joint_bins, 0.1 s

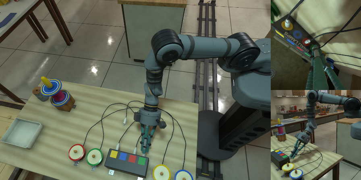R joints -28 4 68 111 97 56 -103, 484 419 52, -2 75 -67, 1 -67 -75, 9. Torso joints 826. Base. Camera 417 605 855, 21 -52 -83, -96 -26 -7

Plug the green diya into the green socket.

128 128 128 128 128 128 128 0 128 128 128 128
